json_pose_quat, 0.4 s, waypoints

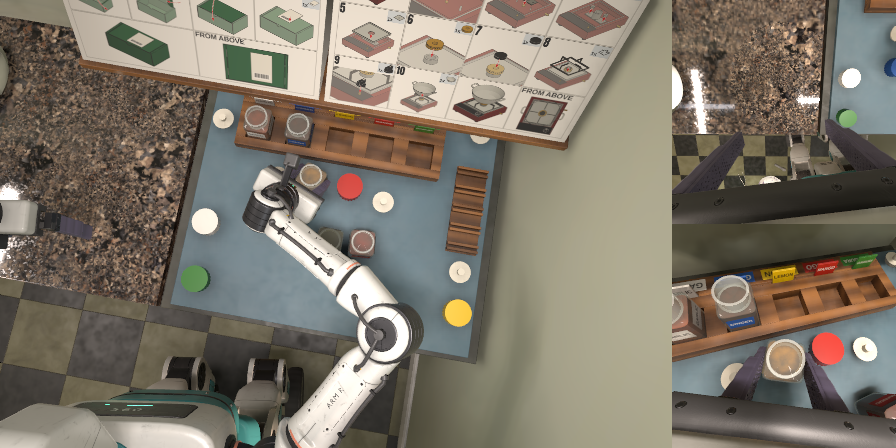R 597 -277 73, 45 -28 -85, -53 -85 0, 56. L 440 175 279, 0 0 -100, 0 -100 0, 128. Base. Camera 332 -328 1158, 15 0 -99, 2 -100 1
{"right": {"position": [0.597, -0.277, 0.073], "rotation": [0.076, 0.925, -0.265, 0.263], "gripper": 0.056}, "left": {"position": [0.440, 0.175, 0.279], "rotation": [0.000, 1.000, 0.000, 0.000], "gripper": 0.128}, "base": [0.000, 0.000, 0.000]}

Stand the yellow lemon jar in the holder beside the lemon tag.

{"right": {"position": [0.603, -0.286, 0.110], "rotation": [0.064, 0.936, -0.224, 0.265], "gripper": 0.046}}
